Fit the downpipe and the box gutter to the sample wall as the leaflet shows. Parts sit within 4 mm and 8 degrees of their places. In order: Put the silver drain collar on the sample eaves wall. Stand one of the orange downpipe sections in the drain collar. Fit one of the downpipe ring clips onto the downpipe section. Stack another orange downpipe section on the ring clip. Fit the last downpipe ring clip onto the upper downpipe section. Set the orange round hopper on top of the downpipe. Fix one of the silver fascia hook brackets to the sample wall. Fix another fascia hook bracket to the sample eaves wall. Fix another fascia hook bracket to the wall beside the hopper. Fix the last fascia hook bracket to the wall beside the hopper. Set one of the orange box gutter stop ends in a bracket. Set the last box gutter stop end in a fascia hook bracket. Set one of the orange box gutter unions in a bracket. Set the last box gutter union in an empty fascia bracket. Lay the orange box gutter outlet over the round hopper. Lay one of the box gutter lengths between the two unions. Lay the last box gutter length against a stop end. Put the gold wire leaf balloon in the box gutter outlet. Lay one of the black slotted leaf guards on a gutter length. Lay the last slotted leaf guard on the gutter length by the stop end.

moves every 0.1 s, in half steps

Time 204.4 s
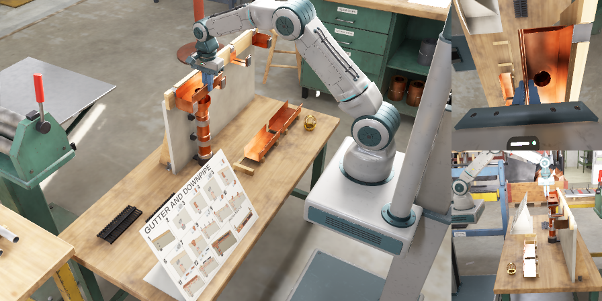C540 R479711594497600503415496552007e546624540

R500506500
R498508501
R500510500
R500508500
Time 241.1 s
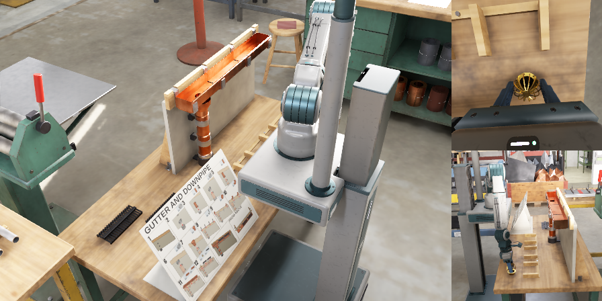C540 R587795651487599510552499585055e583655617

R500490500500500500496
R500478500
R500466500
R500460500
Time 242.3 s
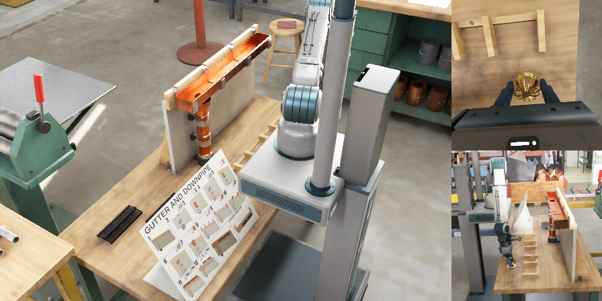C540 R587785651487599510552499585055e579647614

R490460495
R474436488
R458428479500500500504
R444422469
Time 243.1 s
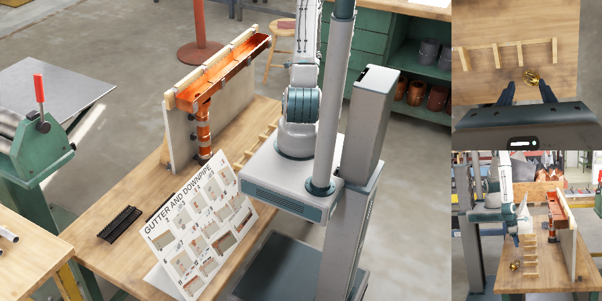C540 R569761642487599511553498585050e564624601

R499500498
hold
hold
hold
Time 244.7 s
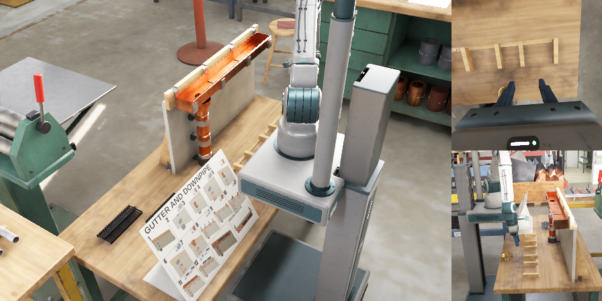C540 R569761642486599510553499585050e564624601

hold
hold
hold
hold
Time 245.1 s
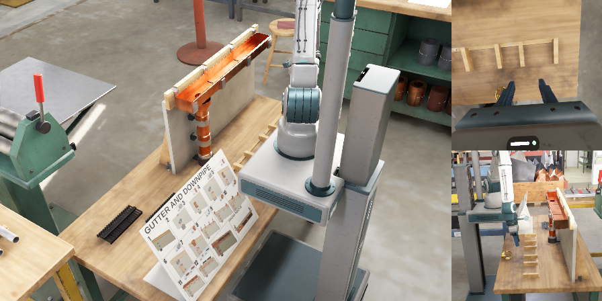C540 R569761642486599510553499585050e564624601

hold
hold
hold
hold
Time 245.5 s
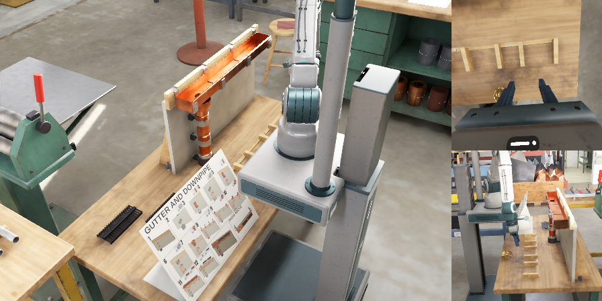C540 R569761642486599510553499585050e564624601

hold
hold
B497500500
B488500500
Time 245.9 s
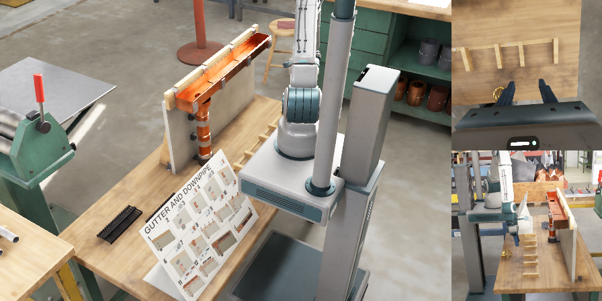C540 R569761641486599510553499585050e564624600

B474500500
B459500500
B447500500
B439500500
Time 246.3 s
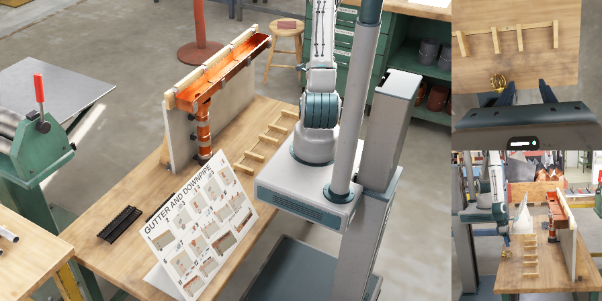C540 R581761634486599510553499585050e576624593

B434500500
B433500500
B435500500
B440500500
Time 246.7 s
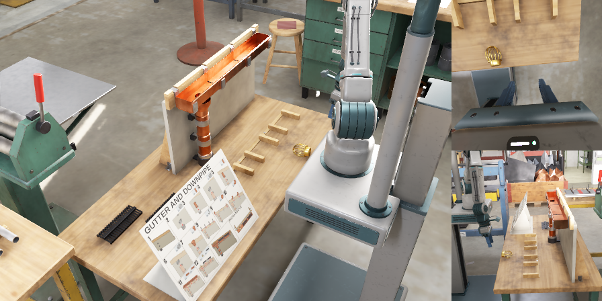C540 R607761619486599510553499585050e599624579

B449500501
B460500501
B474500500
hold
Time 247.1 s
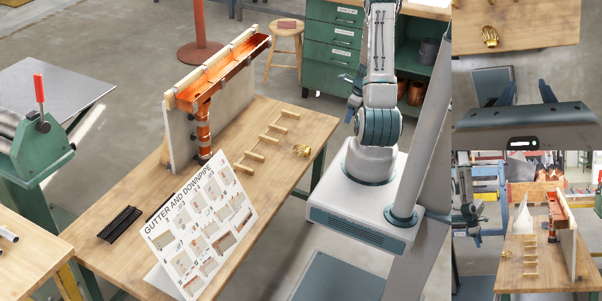C540 R619761611486599510553499585050e613624570

hold
hold
hold
hold
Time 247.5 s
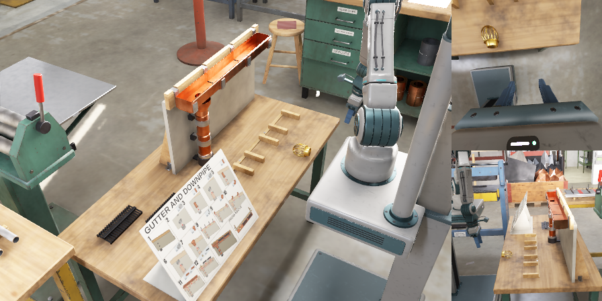C540 R619761611486599510553499585050e613624570

hold
hold
R483492500499500498530
R464486500496500495500
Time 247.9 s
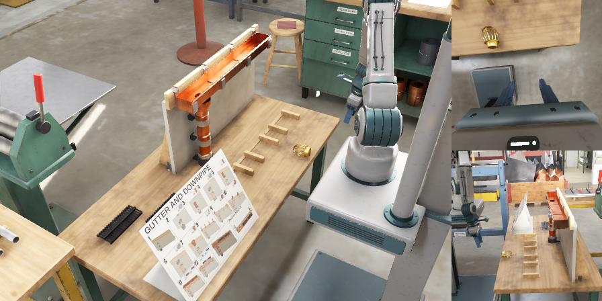C540 R617760611487599510553499585068e612624570

R439496501490498484500e405502503
R426514502483496472500e368520512
R419530500477496461500e335544514
R420536497475496454500e313568507
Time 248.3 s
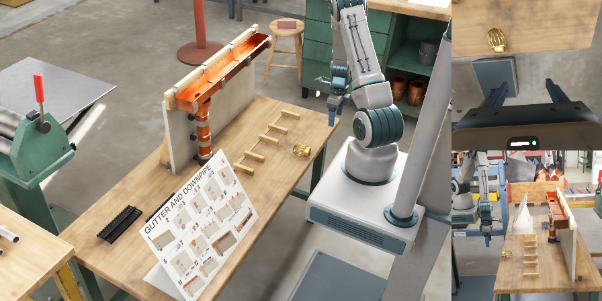C540 R602763612506600497551499586080e589627572

R424536496474494452500e306588492
R427536497473494450500e319604483
R427538497473494450500e343618479
R428540496475496449500
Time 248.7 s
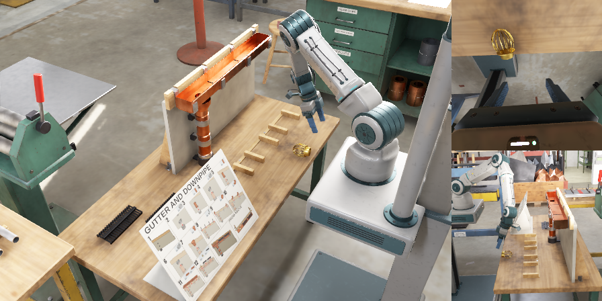C540 R587770611539590480547499588080e554647570

R428540496476496451500
R430542496476494451500
R428544496476494451500
R428548495476496453500
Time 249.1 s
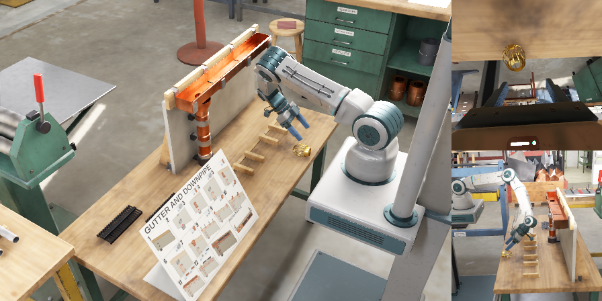C540 R572778611567567469543499590080e536674566

R433552492482496464500
R446554492488498479500
R469546490495500491500
R490536491497500497500
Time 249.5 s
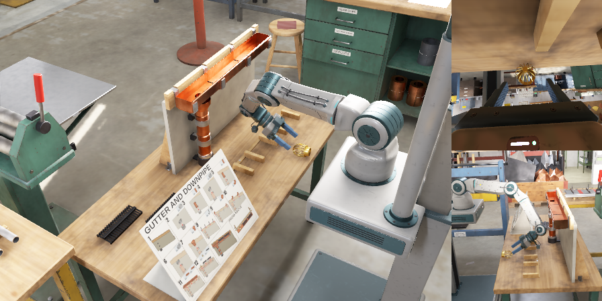C540 R562788609576555465542499591080e534697566

R502520493
hold
hold
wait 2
R509506497499500496500
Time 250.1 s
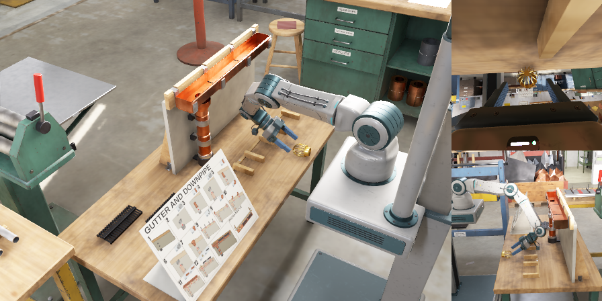C540 R562790609576554465542499591080e535699566

R519512493497502492500
R530520489
R534520488
R532520484
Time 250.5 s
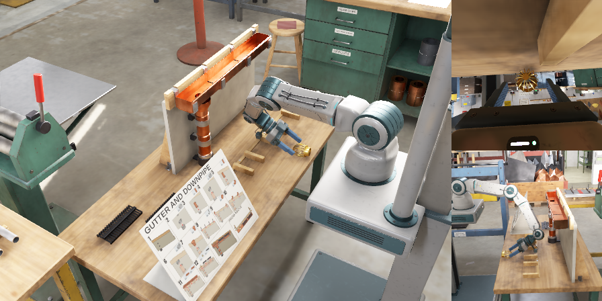C540 R567793607578551464543499590080e536702567

R527518486
R520514491
R516510492
hold
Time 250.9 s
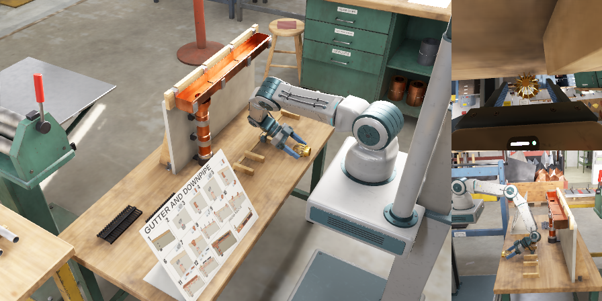C540 R571796605578551464543499590080e535702566

hold
hold
R500500500500500500471
hold
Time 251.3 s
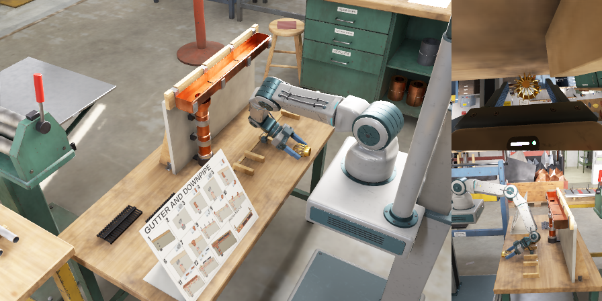C540 R572796604578551464543499590077e535702566

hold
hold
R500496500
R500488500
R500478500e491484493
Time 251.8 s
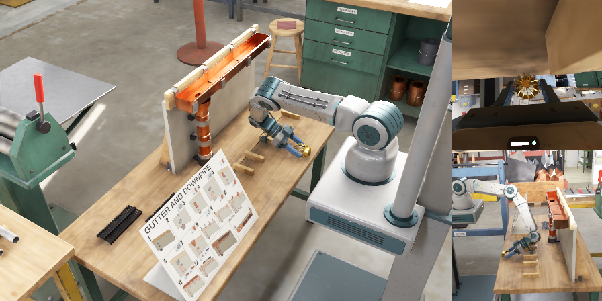C540 R572796604578551464543499590055e535701566

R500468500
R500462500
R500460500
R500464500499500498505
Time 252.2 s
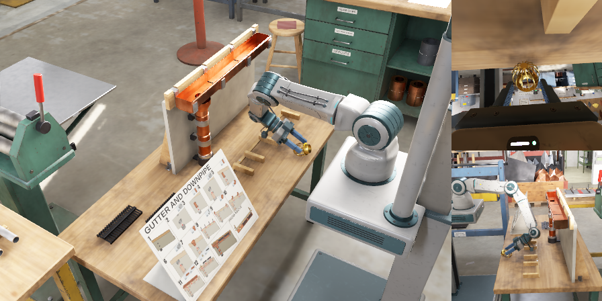C540 R572790604578552464543499590056e533695565

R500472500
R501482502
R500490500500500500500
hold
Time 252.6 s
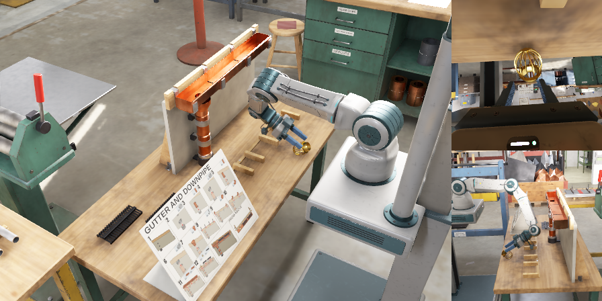C540 R572784604578551464543499590051e533692564

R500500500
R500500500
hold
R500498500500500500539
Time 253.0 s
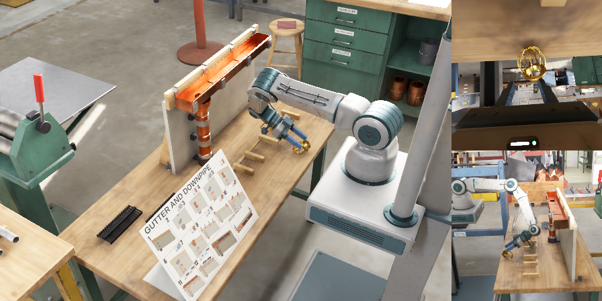C540 R572784604578551464543499590051e533692564

R500500500
R500500500
hold
hold
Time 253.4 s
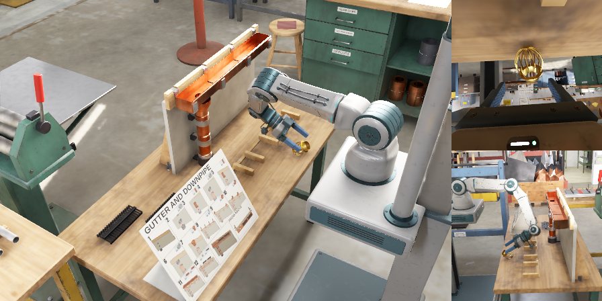C540 R572784604578551464543499590090e533692564

R494504502500498500500
R489510506501494502500
R481516511501492502500
R474522516501488502500
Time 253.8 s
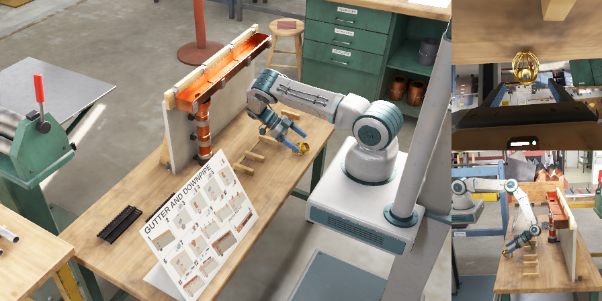C540 R570786605579552466540499592090e532694564

R471526519501486502500
R471526519501486504500
R476520515501490502500
R481514511501492502500
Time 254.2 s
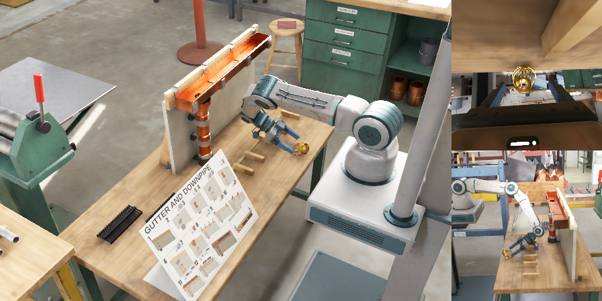C540 R565790609580553473532499595090e532699563

R489508506
R495504504
hold
hold
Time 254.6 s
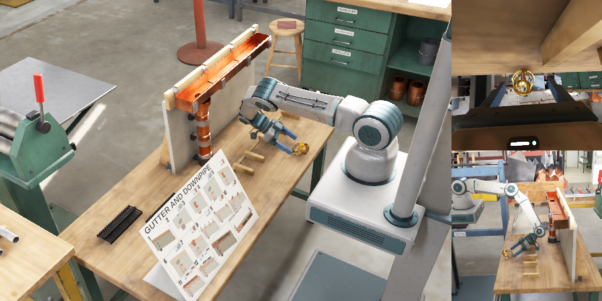C540 R563792610581553475530499595090e532700563

hold
R501500497500502500500
R503500497500506500500
R505502496500510500500
R507502495500514500500
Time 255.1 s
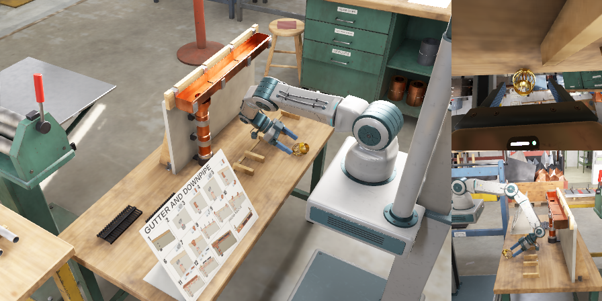C540 R563792609580553472533499594090e533701564

R509502495500518500500
R508502493500520500500
R508502493500520500500
R510504492500518500500
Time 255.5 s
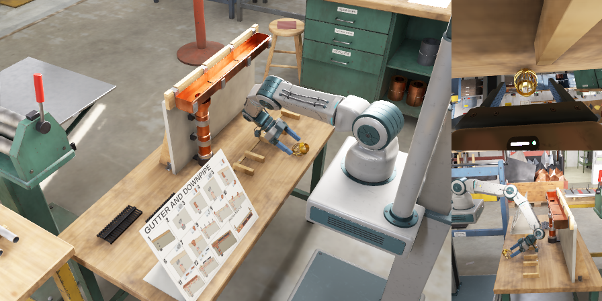C540 R565792608576553462545499589090e537702568

R516508490500514500500
R520514486500510500500
R526518484
R525520482
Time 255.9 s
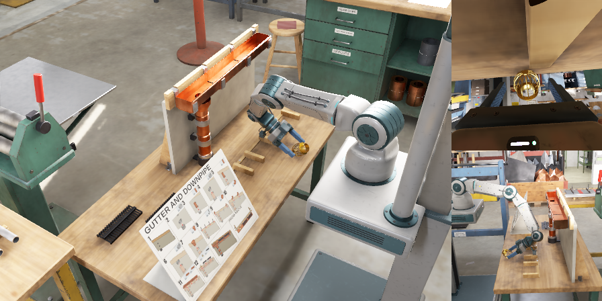C540 R569795606573553457552499586090e539702570

R522516485
R516512490
R509506495
hold
